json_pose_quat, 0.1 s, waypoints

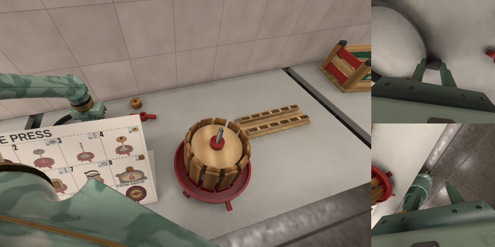R 368 -328 1104, 0 0 -100, -1 -100 0, 60. L 336 542 879, 1 -1 -100, 51 -86 1, 36. Base. Head 25 52. Camera 113 33 1433, 56 26 -79, 43 -90 0
{"right": {"position": [0.368, -0.328, 1.104], "rotation": [0.001, -1.000, 0.004, 0.001], "gripper": 0.060}, "left": {"position": [0.336, 0.542, 0.879], "rotation": [0.005, 0.964, 0.266, 0.002], "gripper": 0.036}, "base": [0.000, 0.000, 0.000], "head": [0.444, 0.906]}

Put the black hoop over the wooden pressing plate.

{"right": {"position": [0.367, -0.328, 1.104], "rotation": [-0.006, -1.000, 0.008, 0.000]}, "left": {"position": [0.339, 0.536, 0.921], "rotation": [0.001, 0.965, 0.262, -0.002], "gripper": 0.000}, "head": [0.441, 0.906]}
